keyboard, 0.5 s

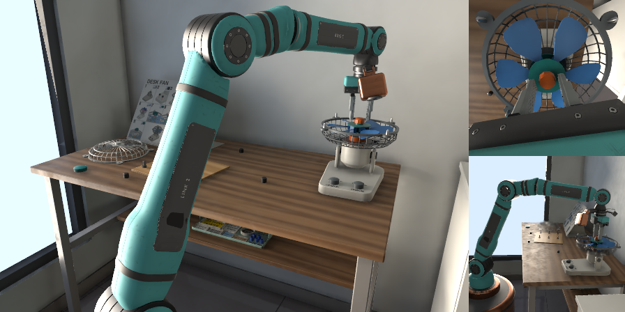R 395 231 1090, 0 100 0, 97 0 -23, 39. Base. Camera 441, 0 32 95, 100 0 0

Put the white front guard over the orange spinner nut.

> a104 r27 w31 q9
